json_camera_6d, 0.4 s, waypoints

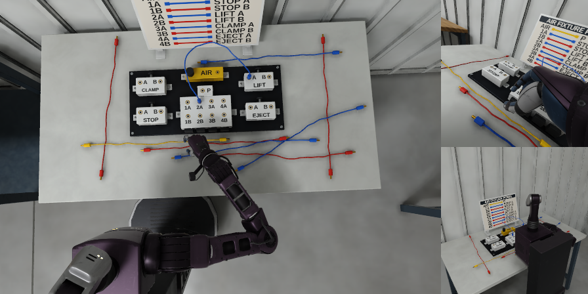R -121 -5 1138, -46 4 88, -27 -96 -10, 14, tips 13 20 104, 13 58 105, 5 36 62, -8 34 55, -18 33 50. Base. Camera 2113, -1 -11 -99
{"arm": {"position": [-0.121, -0.005, 1.138], "rotation": [-0.843, 0.285, -0.456, -0.270, -0.958, -0.099], "gripper": 0.014, "thumb": [0.013, 0.020, 0.104], "index": [0.013, 0.058, 0.105], "middle": [0.005, 0.036, 0.062], "ring": [-0.008, 0.034, 0.055], "little": [-0.018, 0.033, 0.050]}, "base": [0.000, 0.000, 0.000]}

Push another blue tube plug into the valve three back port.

{"arm": {"position": [-0.131, 0.029, 1.219], "rotation": [-0.731, 0.042, -0.681, -0.152, -0.983, 0.102], "gripper": 0.014, "thumb": [0.013, 0.020, 0.104], "index": [0.013, 0.058, 0.105], "middle": [0.005, 0.036, 0.063], "ring": [-0.008, 0.034, 0.055], "little": [-0.017, 0.033, 0.049]}, "base": [0.000, 0.000, 0.000]}
